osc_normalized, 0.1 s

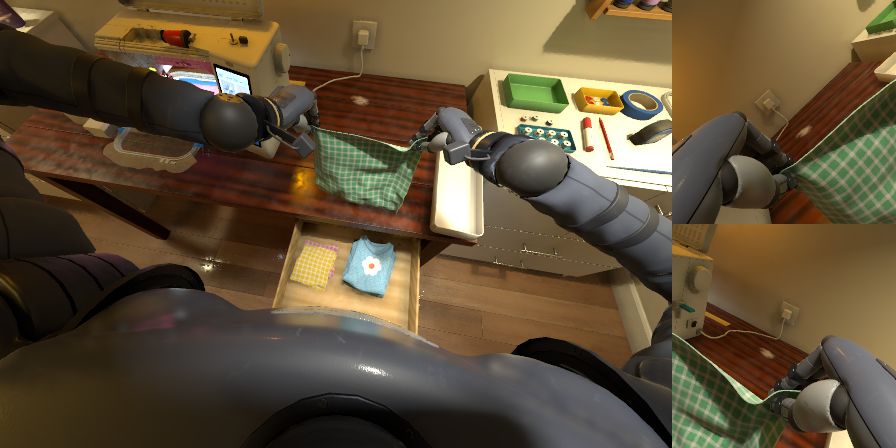R 493 -91 431, 28 42 -86, 91 18 38, 0, tips 15 44 124, 22 52 126, 6 50 126, -13 47 122, -28 49 109. L 493 137 435, 36 -11 -92, -88 27 -38, 0, tips 16 -44 124, 22 -53 126, 4 -44 124, -13 -47 122, -27 -49 109. Base. Camera 109 11 803, 41 8 -91, 19 -98 0

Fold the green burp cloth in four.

[0.081, 0.002, -0.041, 0.001, -0.031, 0.002, 1.00, 0.000, 0.000, 0.000, 0.000, 0.000, 0.000, 0.000, 0.000, 0.000, 0.000, 0.000, 0.000, 0.000, 0.000, 0.000, 0.081, 0.000, -0.042, -0.006, -0.026, 0.003, 1.00, 0.000, 0.000, 0.000, 0.000, 0.000, 0.000, 0.000, 0.000, 0.000, 0.000, 0.000, 0.000, 0.000, 0.000, 0.000, 0.000, 0.000, 0.000]
